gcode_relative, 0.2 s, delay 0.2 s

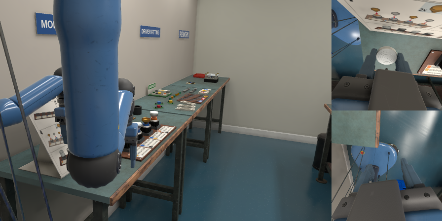R 370 -80 933, 0 0 -100, 40 -92 0, 62. L 442 183 936, 0 -11 -99, 100 4 0, 45. Base. Camera -304 -535 1314, 88 41 -25, 43 -90 4

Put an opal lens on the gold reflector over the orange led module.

T2 G91 G1 X0.0 Y0.0 Z0.0 A0.0 B0.0 C0.0 S36.2
M100 (base) 1.5 -35.1 5.3
